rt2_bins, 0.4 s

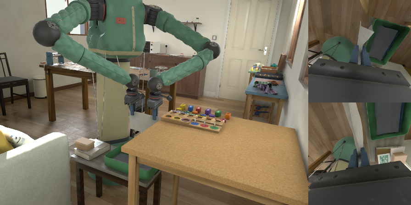R 466 -72 689, -7 10 -99, 56 -82 -13, 9. L 592 17 690, -8 10 -99, 56 -82 -13, 9. Base. Camera 1693 -609 1151, -84 47 -28, 47 88 5

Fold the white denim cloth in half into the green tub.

0 125 132 69 132 133 128 242 125 132 70 134 132 128 242 128 128 128
